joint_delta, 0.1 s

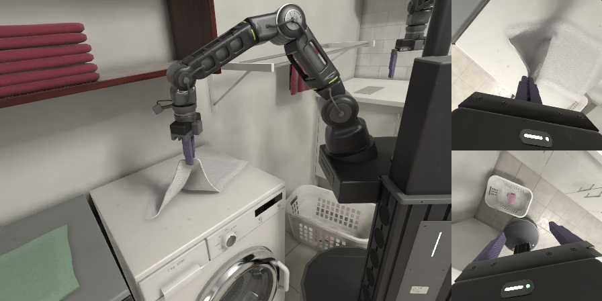R joints 91 -28 85 101 8 79 -8, 433 -197 1144, 0 0 -100, 0 -100 0, 110. L joints 84 7 -33 89 20 65 -44, -85 680 1031, 6 9 -99, 98 -21 4, 4. Torso joints 580. Camera -745 458 1377, 89 14 -43, 11 -99 -10

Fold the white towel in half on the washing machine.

R500500501500500500500500 L462434520550450497479496
